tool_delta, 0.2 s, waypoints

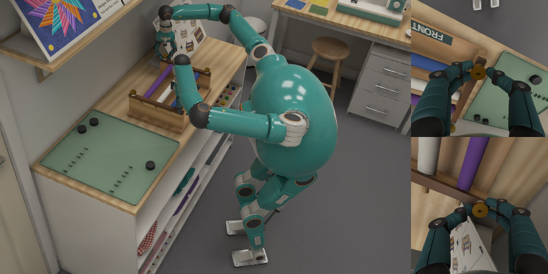R -97 1260 1845, 0 100 0, -100 0 -9, 22, tips 0 -20 146, 12 19 147, -12 20 146. L -8 1259 1460, 1 100 0, -5 0 -100, 22, tips 0 20 145, 12 -19 147, -12 -19 147. Base. Camera 1403, 6 70 71, 100 -8 0

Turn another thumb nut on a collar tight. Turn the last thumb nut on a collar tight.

R500500500500500523494t500501500i500495500m500497500 L499500500500500523483t500496500i500501499m500503500 B500500500
